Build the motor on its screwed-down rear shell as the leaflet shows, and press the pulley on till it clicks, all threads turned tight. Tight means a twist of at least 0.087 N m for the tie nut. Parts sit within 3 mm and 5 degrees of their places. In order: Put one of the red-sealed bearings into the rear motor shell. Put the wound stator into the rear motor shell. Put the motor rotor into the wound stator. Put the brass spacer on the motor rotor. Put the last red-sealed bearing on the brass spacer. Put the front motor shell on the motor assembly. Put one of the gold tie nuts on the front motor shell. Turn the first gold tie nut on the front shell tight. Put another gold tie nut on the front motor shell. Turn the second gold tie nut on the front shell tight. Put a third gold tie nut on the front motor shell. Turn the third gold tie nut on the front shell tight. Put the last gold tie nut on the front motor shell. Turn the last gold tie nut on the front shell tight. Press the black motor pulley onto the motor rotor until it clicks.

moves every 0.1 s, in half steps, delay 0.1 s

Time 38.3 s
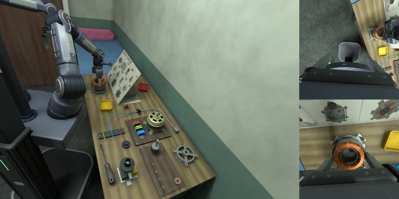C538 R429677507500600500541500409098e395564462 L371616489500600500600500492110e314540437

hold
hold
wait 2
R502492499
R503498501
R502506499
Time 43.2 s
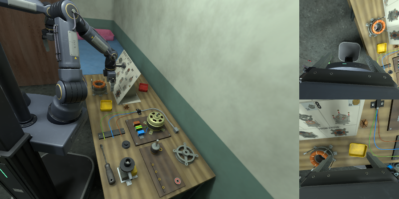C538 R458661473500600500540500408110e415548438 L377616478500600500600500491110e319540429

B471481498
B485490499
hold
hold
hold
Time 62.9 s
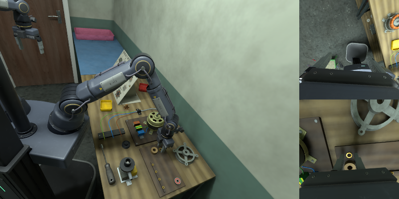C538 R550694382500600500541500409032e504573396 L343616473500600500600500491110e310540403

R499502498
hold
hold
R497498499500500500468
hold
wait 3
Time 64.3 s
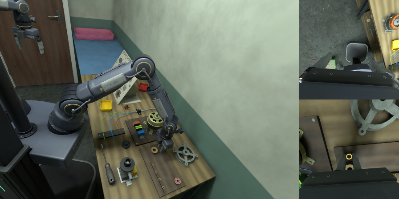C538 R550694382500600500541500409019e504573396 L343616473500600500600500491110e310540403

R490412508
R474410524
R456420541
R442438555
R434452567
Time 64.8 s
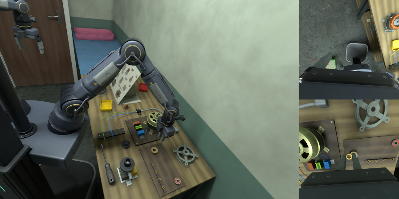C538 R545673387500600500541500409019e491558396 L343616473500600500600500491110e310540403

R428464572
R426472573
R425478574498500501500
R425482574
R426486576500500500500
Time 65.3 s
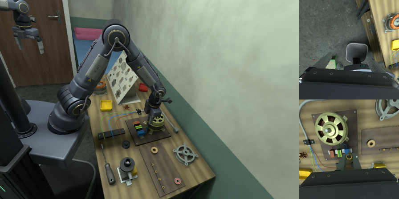C538 R525663407500600500541500409019e475546394 L342616473500600500600500491110e310540403

R426490576
R424492577
R426494576
R424496577
R422498578
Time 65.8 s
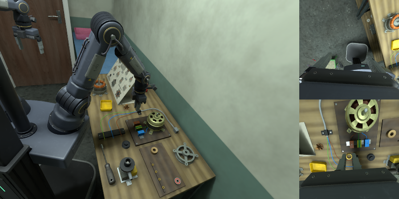C538 R505661428500600500541500409019e468543392 L342616473500600500600500491110e310540403

R426498576
R426498576
R424498577502500499500
R424500577
R422500578
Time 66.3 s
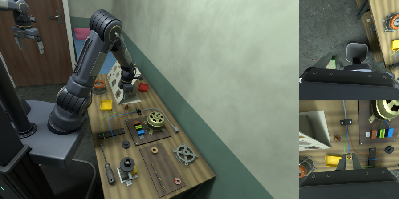C538 R484661450500600500541500409019e466544401 L342616473500600500600500491110e310540403

R424498577
R426498576
R424498577
R424498577
R426500576
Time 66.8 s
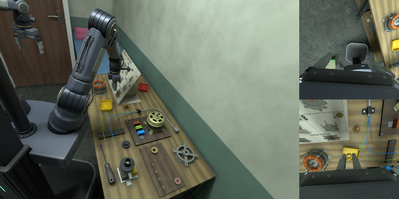C538 R463661471500600500541500409019e459546417 L342616473500600500600500491110e310540403

R426500576
R424500577
R426500576
R429502574
R430508571
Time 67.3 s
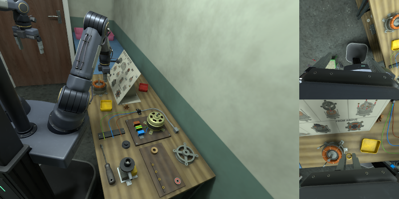C538 R443661493500600500541500409019e448553433 L342616473500600500600500491110e310540403

R438514562
R457522542
R478524522
R490516508
hold
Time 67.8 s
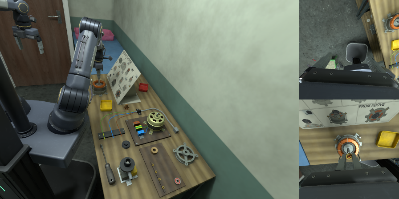C538 R429666507500600500541500409019e439562444 L342616473500600500600500491110e310540403

hold
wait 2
R502500499
R503500498
hold
R503498496
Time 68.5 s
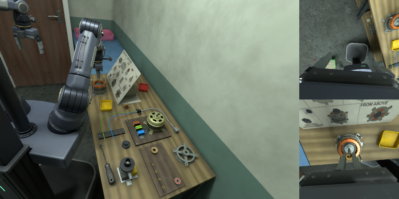C538 R428667507500600500541500409019e439562445 L342616473500600500600500491110e310540403

hold
hold
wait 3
R500502500
R500506500
R501512497
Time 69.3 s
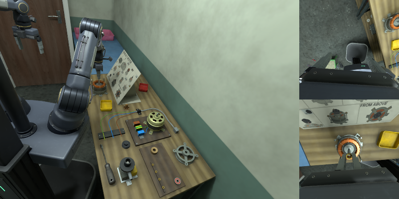C538 R429667507500600500541500409019e439562445 L342616473500600500600500491110e310540403

R501518497
R501532497
R499542498
R499542498
R501538497
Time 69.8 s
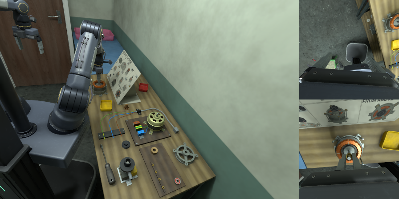C538 R429674507500600500541500409019e438566448 L342616473500600500600500491110e310540403

R501530497
R499520498
R499508498
hold
hold
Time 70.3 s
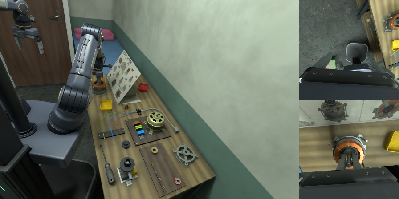C538 R429681507500600500541500409019e438569451 L342616473500600500600500491110e310540403

R501500497500500500516
hold
R501498497
hold
hold
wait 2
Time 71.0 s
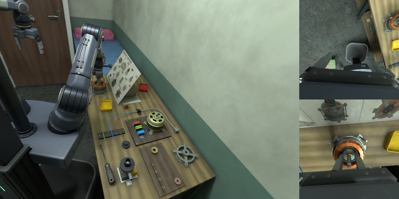C538 R429681507500600500541500409035e438569450 L342616473500600500600500491110e310540403

R500498500
hold
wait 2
R501476497
R501450497
R501430497
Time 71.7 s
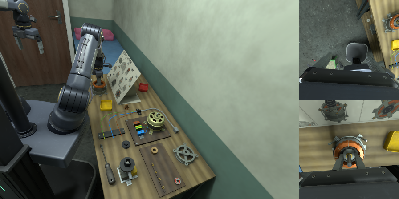C538 R429679507500600500541500409035e438568450 L342616473500600500600500491110e310540403

R505426493
R519438476
R534456458
R552472437
R565486420
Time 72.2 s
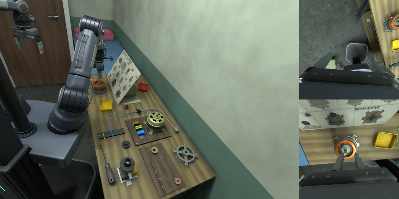C538 R432663503500600500541500409035e441558440 L342616473500600500600500491110e310540403

R570496413
R570498415
R570500415
R569500414
R570498413
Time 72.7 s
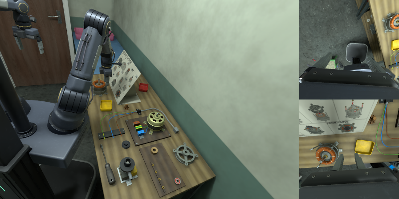C538 R451661481500600501541501409035e453548424 L342616473500600500600500491110e310540403

R570498413
R570498415
R570498415
R569500414
R567500415
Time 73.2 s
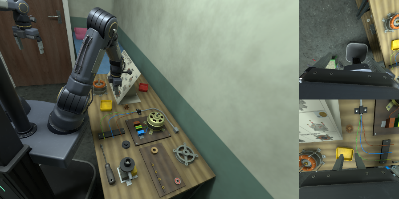C538 R470661457500600501541501409035e462544406 L342616473500600500600500491110e310540403

R569498414
R568498416
R570498413
R567498415
R569500414
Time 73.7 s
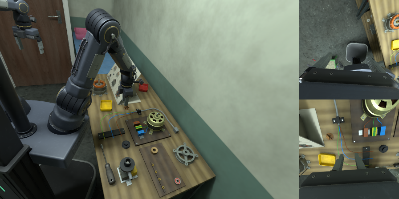C538 R489661434500600501541501409035e466542391 L342616473500600500600500491110e310540403

R570500413
R567498415
R569498414
R569500414498500501500
R568500416
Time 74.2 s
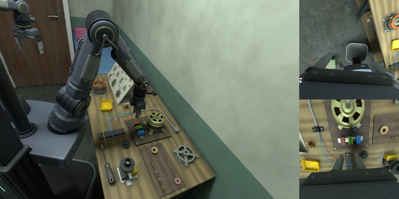C538 R508661411500600501541501409035e466542385 L342616473500600500600500491110e310540403

R568498416
R569498414
R568500416
R566500417
R567500415502498499500
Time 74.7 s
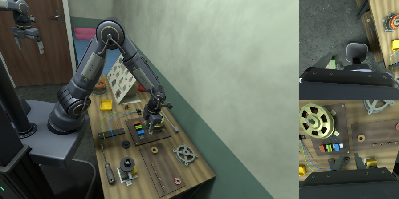C538 R528661388500600500541500409035e474546392 L342616473500600500600500491110e310540403

R567500415
R568500416
R570500415
R566504417
R565510416
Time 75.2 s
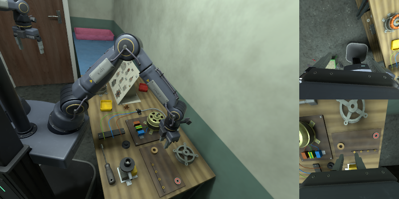C538 R547661365500600500541501409035e490557393 L343616473500600500600500491110e310540403

R565520416
R563532419
R555550430
R547566441
R530576460
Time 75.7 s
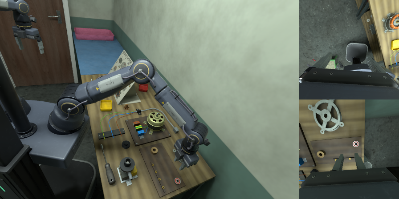C538 R565669343500600500542500409035e507576384 L343616473500600500600500491110e310540403

R517582477
R505566493
R500546500
R498524501
hold
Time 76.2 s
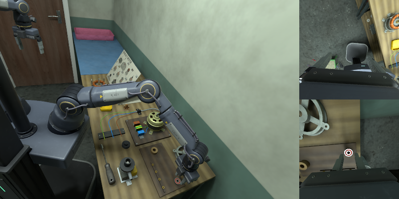C538 R569688337500600500541500409035e514591378 L343616473500600500600500491110e310540403

hold
hold
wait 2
R496498500
hold
hold
